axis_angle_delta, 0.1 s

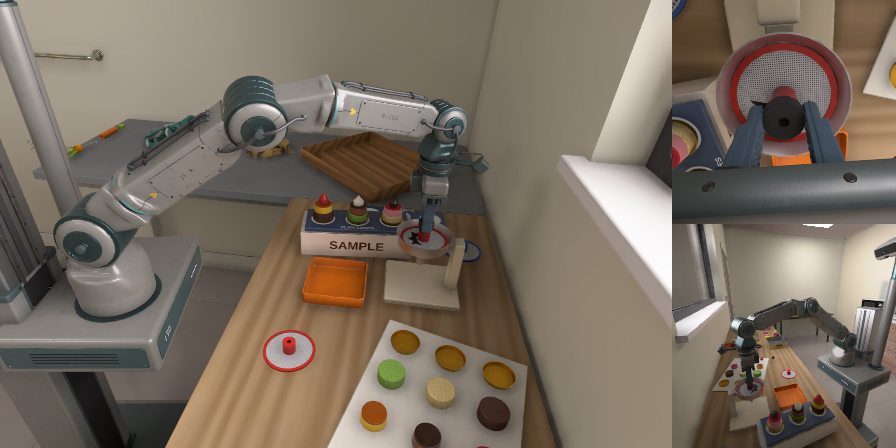R 708 93 182, 0 0 -100, -16 -99 0, 32. Base. Camera 478 -672 656, 4 85 -53, 100 -3 3

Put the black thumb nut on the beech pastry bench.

position: 0.0 0.0 0.4; rotation: 0.40 -0.19 0.90 1.1; gripper: 0.0
base: 0.0 0.0 0.0
